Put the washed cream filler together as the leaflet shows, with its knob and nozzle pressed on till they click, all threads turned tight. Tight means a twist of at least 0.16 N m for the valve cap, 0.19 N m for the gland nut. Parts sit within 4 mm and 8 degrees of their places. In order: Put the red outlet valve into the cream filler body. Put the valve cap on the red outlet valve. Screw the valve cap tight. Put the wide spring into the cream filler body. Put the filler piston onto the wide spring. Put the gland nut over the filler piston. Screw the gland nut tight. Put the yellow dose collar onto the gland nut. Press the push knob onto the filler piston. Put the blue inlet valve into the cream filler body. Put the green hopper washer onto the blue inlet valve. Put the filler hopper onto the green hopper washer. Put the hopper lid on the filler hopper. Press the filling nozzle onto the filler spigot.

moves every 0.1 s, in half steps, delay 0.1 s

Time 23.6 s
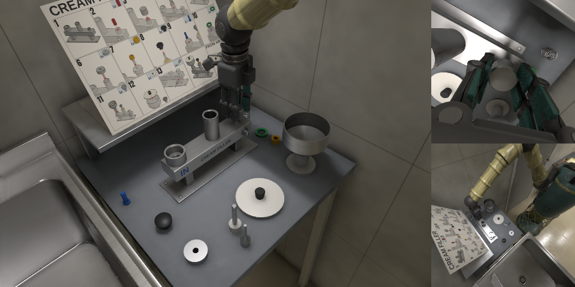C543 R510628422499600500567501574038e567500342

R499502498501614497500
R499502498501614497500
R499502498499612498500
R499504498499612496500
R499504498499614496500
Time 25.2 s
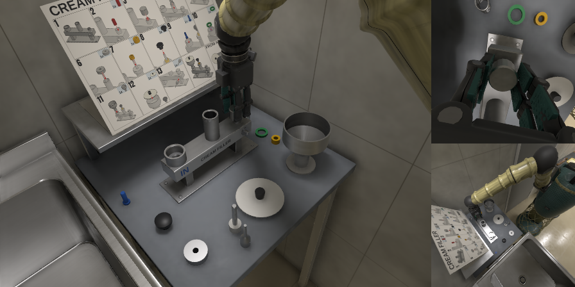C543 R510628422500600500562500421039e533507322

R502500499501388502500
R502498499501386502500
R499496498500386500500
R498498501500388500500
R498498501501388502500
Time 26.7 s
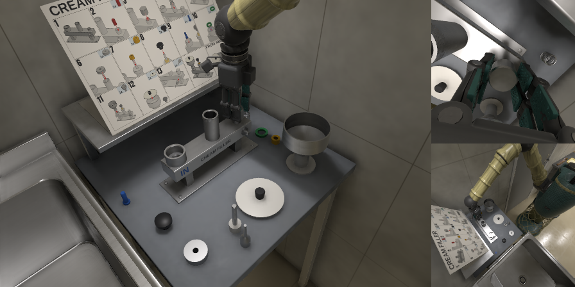C543 R510628422500600499559501581038e571501345

R499502498501616497495
R499502498499614498500
R499502498499612498500
R499502498499612498500
R499504498499612498500
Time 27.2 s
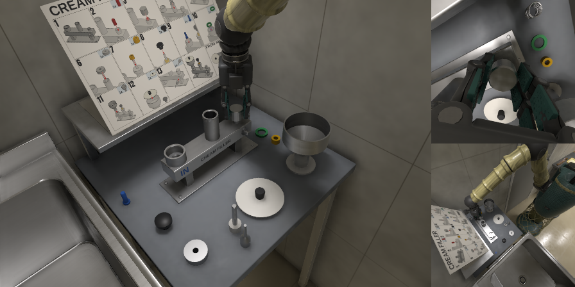C543 R510628422499600500599501488038e551501332

R499504498499612496500
R499504498499598496511
R497504499499520498500
R499502498500436500500
R504498501500394500500
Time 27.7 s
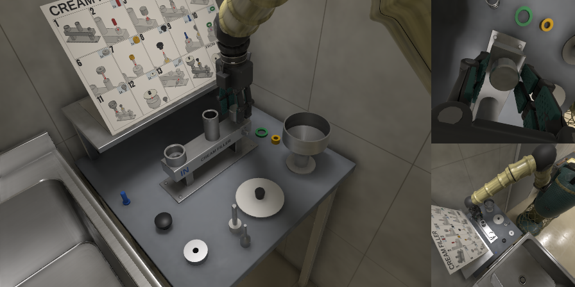C543 R509628422500600500576500435049e536506324

R502498499502386499500
R497498499502386499500
R497496499500388500500
R501498502498388501500
R501498502501388502500
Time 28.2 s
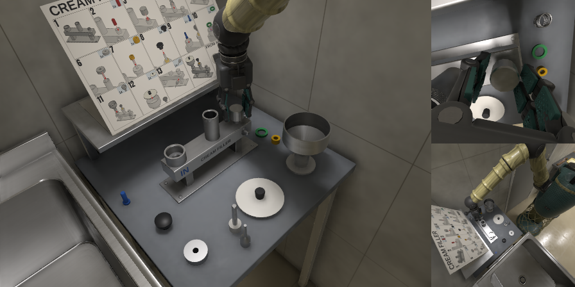C543 R510628422500600500594500534049e555501335

R500498500501388502500
R499496498500388500500
R500498500500388500500
R500500500500404500485
R500500500500482500500
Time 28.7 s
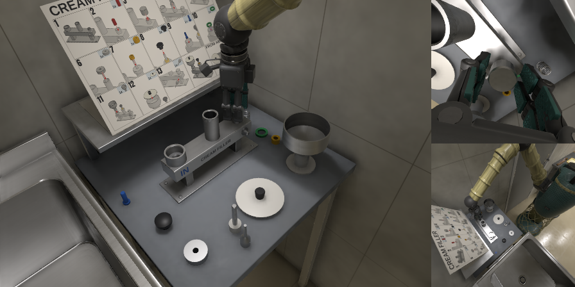C543 R510628422500600500519500598049e575502348

R499500498500566500500
R497500499500606500500
R497500499500614500500
R499500498500616500495
R499502498501614497500
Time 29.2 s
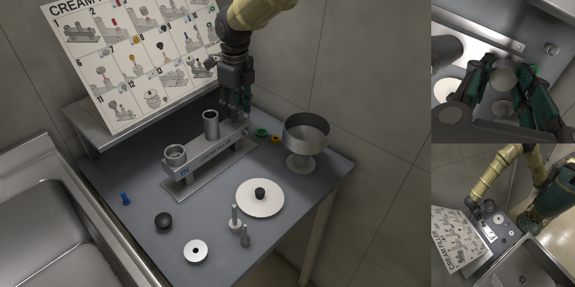C543 R510628422499600500575501567038e567501343

R499502498499614498500
R499502498499614498500
R499502498499612498500
R499504498499612498500
R499504498499614496500
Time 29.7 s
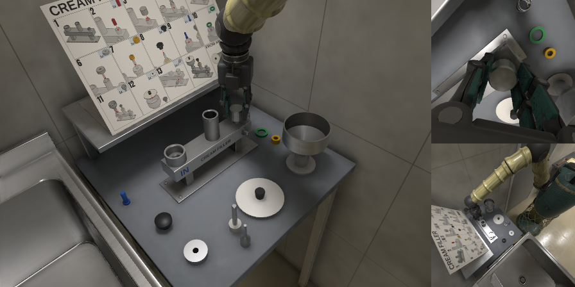C543 R510628422499600500595501468038e547502330

R499504498499598496511
R497504499501520497500
R499502498501436497500
R504498501500394500500
R503496501500386500500e569480539
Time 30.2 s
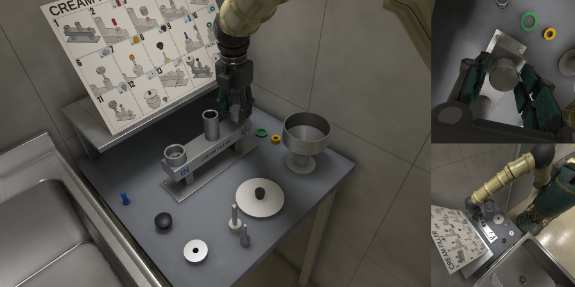C543 R510629422500600500588500452049e539505326

R498498501500386500500
R497498499500388500500
R500498500500388500500
R500496500501388502500
R500498500501388502500
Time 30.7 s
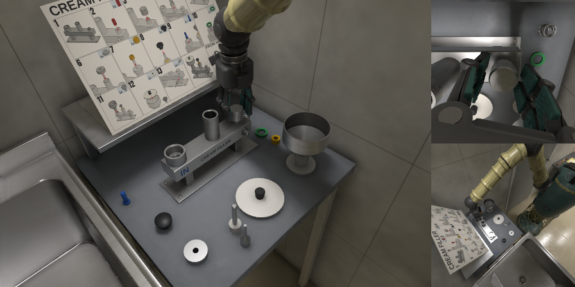C543 R510628422500600500585499552049e558501337

R500498500500388500500
R500498500500388500500
R500498500500404500485
R499500498500482500500
R499500498500564500500
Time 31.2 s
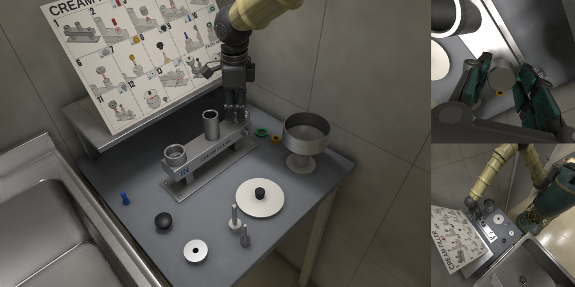C543 R510628422500600500510500600038e578503349

R497502499500606500500
R497502499500616500500
R499502498499616498495
R499502498499614498500
R499504498499614498500
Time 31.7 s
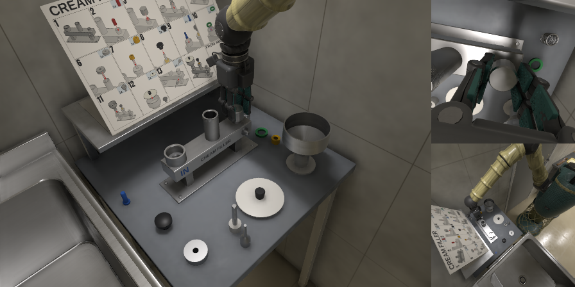C543 R510628422500600500587501550038e563500340

R499504498499616498500
R499504498499616498500
R499504498499614498500
R499504498499614496500
R499504496499608496500
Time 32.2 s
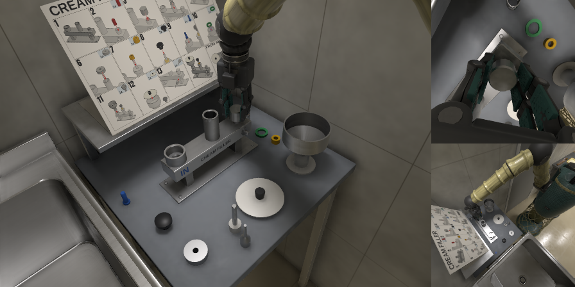C543 R510628422499600500587501450038e543503328

R497504497501570496500
hold
R499504498500506500500
hold
R500500500500500500500
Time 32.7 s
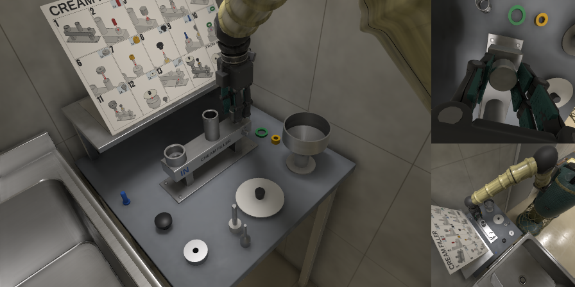C543 R510628422500600500560500420038e533507322

hold
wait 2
R497502499500454500511
R497504499500408500500
R499502498498390501500
R500498500499388503500
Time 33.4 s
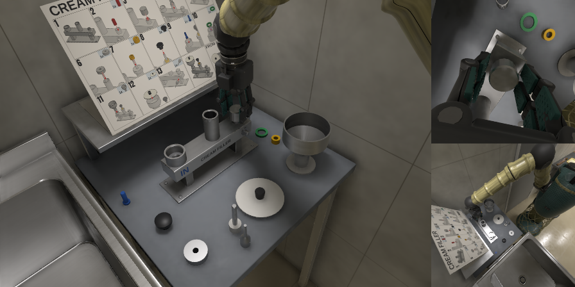C543 R510629422501600500588500452049e539505326

R499496498501386502500
R500496500501388502500
R500498500500388500500
R500498500500388500500
R500500500500388500500
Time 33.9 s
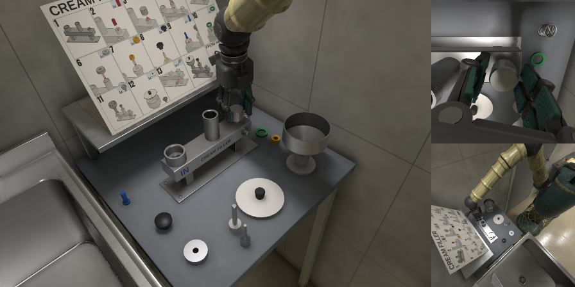C543 R510629422500600500585500553049e559501338

R500498500501388502500
R500498500501388502500
R500498500500404500485
R500500500500482500500
R499500498500564500500
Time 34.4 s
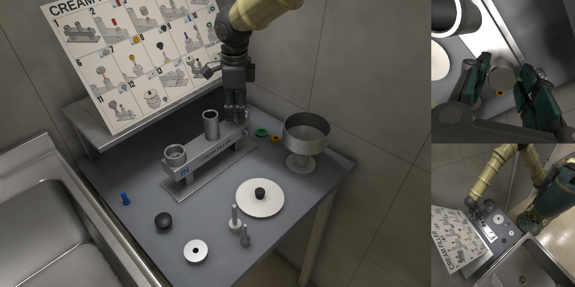C543 R510629422500600500510500600040e578503350

R497500499500606500500
R497502499499614498500
R497502499499616498495
R499502498499616498500
R499502498501614497500
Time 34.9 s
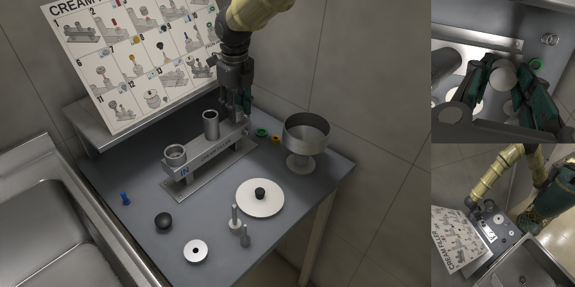C543 R510628422500600500587501550038e563501340

R499502498499614498500
R499504498499614498500
R499504496499614498500
R499504496499614498500
R497504497499600496511
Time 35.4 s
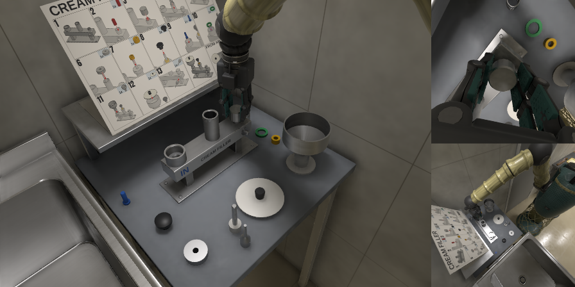C543 R510628422499600500587501450038e544503328

R497504497499522496500
R499502498501438497500
R505498502501396502500
R503496501501388502500
R498498501500386500500
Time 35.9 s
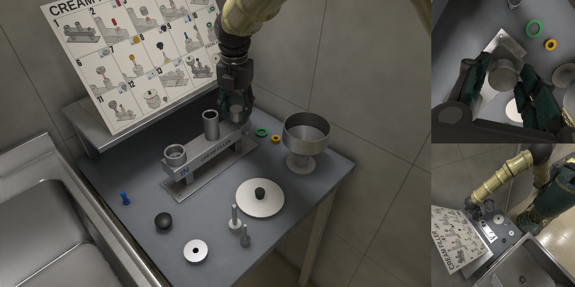C543 R510629422500600500596500471049e543503328

R497498499500386500500
R500498500501388502500
R500496500501388502500
R500498500500388500500
R500498500500388500500
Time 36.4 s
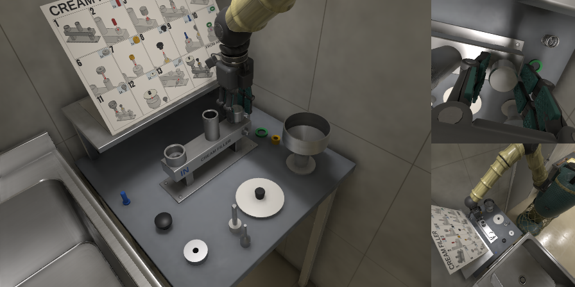C543 R510629422500600500572500569049e563501341

R500498500500388500500
R500498500501404502485
R499500498500482500500
R499502498500564500500
R497500499500606500500
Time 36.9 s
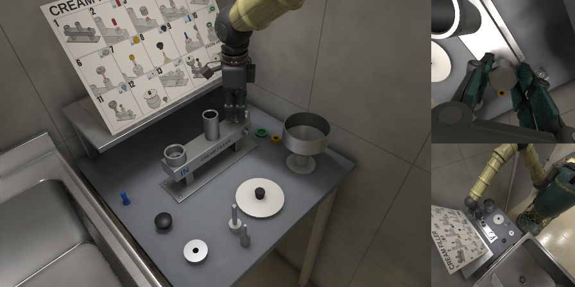C543 R510629422500600499522501598038e578503350

R497502499500616500500
R497502499499616498495
R497502499499614498500
R497502499501614497500
R499504498501614497500
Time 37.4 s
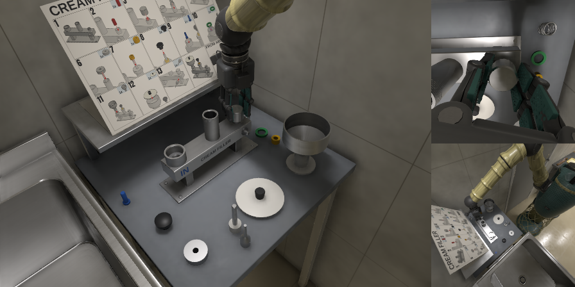C543 R510629422499600500595501531038e559501338

R499504498499614498500
R499504498499614498500
R499504498499614496500
R497504497499600496511
R497504497499522498500
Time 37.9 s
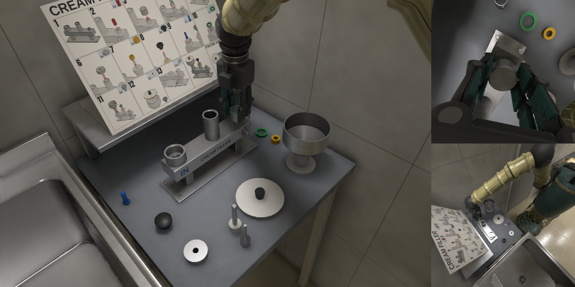C543 R510628422499600500575501434038e540504326

R497504499500438500500
R503498503500396500500
R503498501500388500500
R499498498500388500500
R499496498501388502500
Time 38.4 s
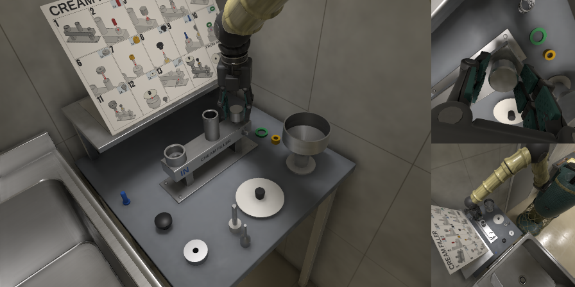C543 R510629422500600500600500492049e547503331

R500498500501388502500
R500498500500388500500
R500500500500388500500
R500498500501388502500
R500496500501388502500
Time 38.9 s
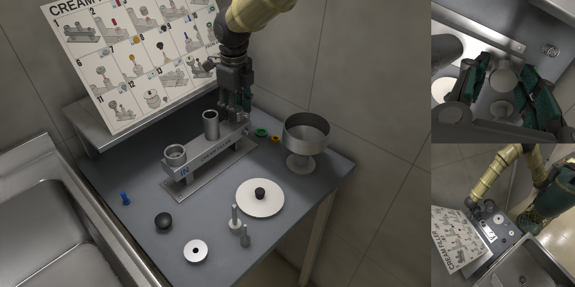C543 R510629422500600500556500583049e567501343

R500498500500404500485
R499500498500482500500
R499500498500564500500
R497500499500606500500
R497500499500614500500
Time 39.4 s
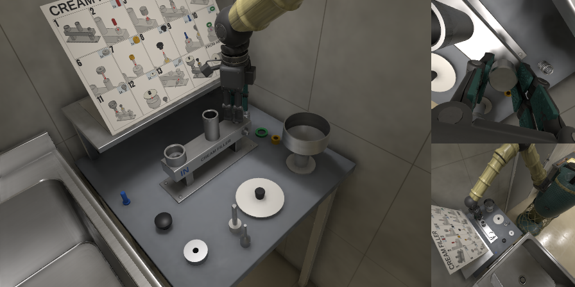C543 R510629422500600499540501591038e575502348

R497500499501616497495
R499502498499614498500
R499502498499612498500
R499502498499612498500
R499502496499614498500
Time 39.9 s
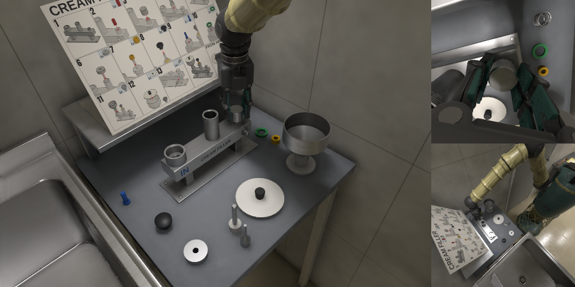C543 R510629422499600500599501510038e555501336

R499500498500462500500
hold
hold
hold
hold
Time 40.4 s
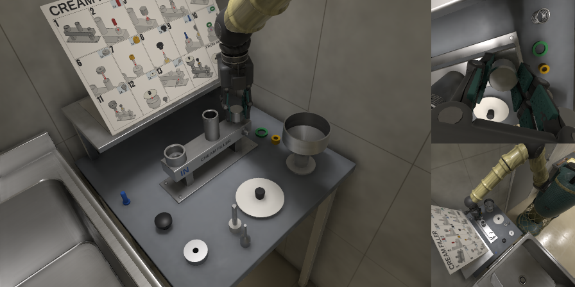C543 R510629422500600499599500516038e554501335

R498498501503510501490
R498498501503520501500
R498500501502526499500
R498500501502526499500
R498500501502516499500
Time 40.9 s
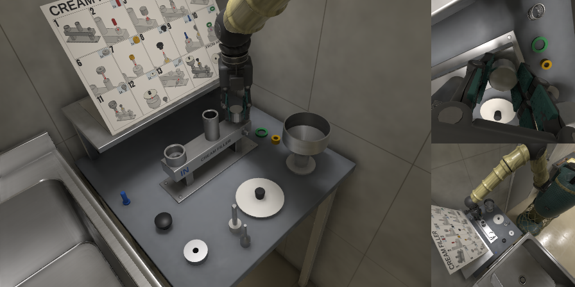C543 R510629422500600500600500502038e552501334

hold
hold
R498500501502510499500
R498500501502516499500
R498500501502512499500
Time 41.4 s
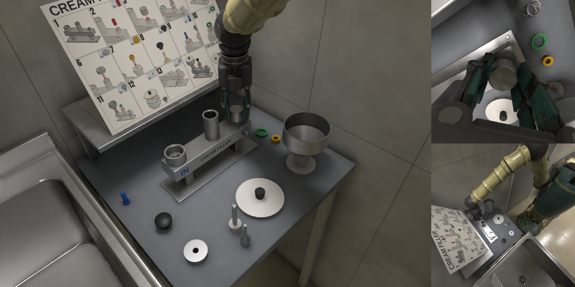C543 R510629422500600500600500494038e550502332

hold
hold
R500500500500500500500
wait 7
R500500500500500500511
hold
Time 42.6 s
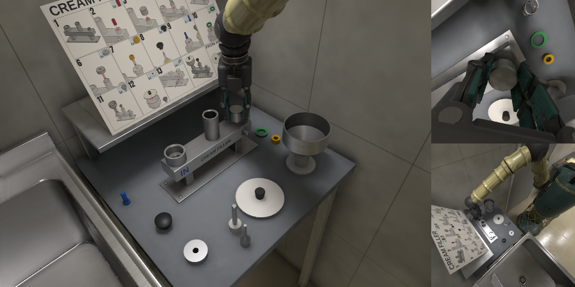C543 R510629422500600500600500491038e549502332

hold
hold
R500492500
R503466501
R509444507503498501500
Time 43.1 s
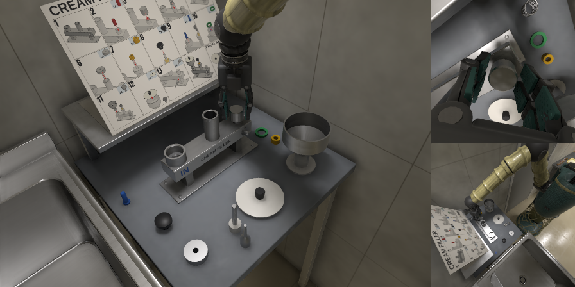C543 R510628422500600500600500491049e549502332

R526442519506492504500
R543462532506486506500
R553494549508484506500
R552524558509484507500
R537552557509482507500
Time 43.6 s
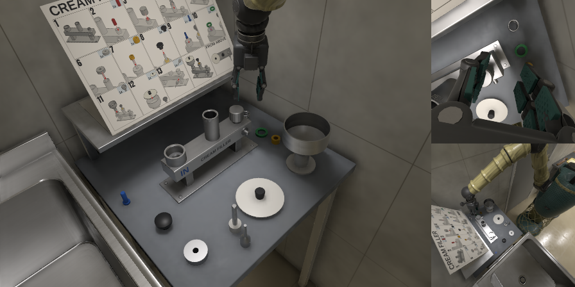C543 R520619430495600506600505501049e560497333

R522574552511480507500
R505588543513480506500
R493590534513482506500
R490576525510486505500
R489556517508488506500
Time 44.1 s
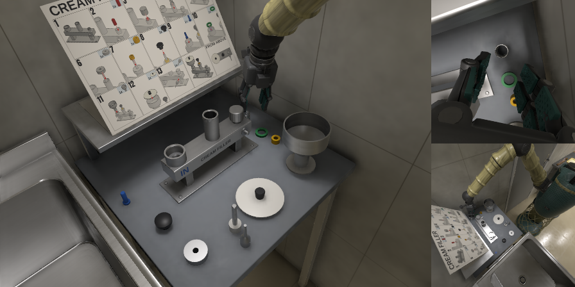C543 R523640442488598513598509519049e568506349

R492528507
R496508501503498501500
hold
hold
R492514507500500500496
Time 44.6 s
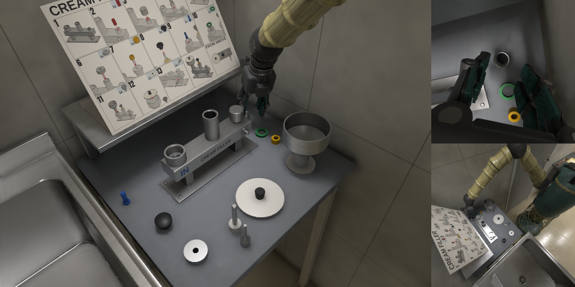C543 R522645444486598516597511523049e569510353

R486528515500500500494
R483534519
R486526515
hold
R498500501
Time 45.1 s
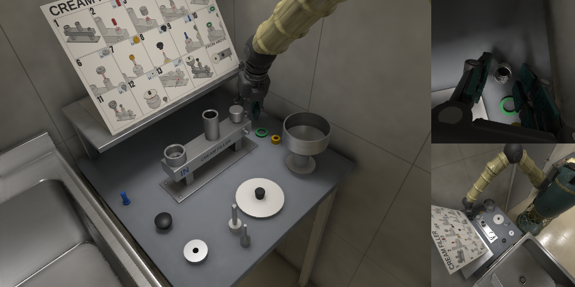C543 R519652448486598515597510523043e566516357

R499498498502500499476
hold
R499500498500500500500
hold
hold
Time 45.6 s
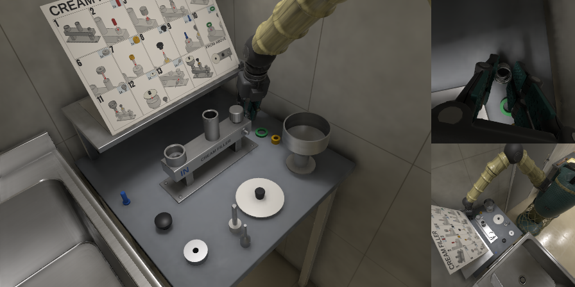C543 R519652448486598516597510523024e565516357

R500500500500500500494
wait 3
R511476488
R519448476
R513422476500496500500
R498412482499492496500
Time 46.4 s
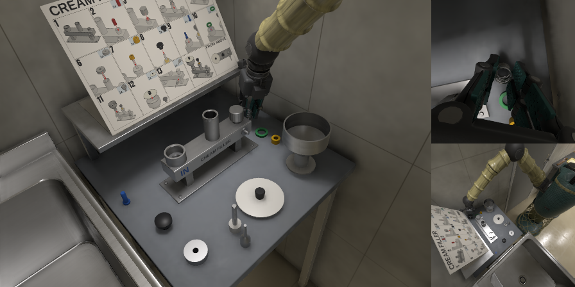C543 R521647446486598516597510523024e568511354

R484410480496490495500
R477408472496490495500
R471408459499490496500
R465414449499488496500
R456426441497488497500
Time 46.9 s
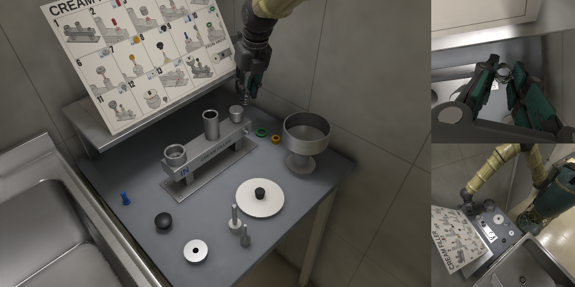C543 R517623439487598514595508531024e570499342

R453434438497490497500
R451444432497490497500
R446452426497488497500
R442464421497488497500
R443476423497490497500
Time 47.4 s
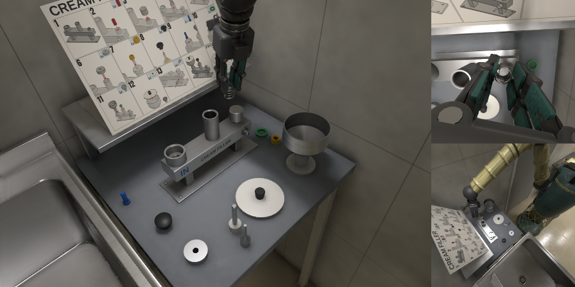C543 R504606421489599510591506540024e567490327

R451496434497492499500
R464510451497494499500
R481512475
R493506492500498500500
hold
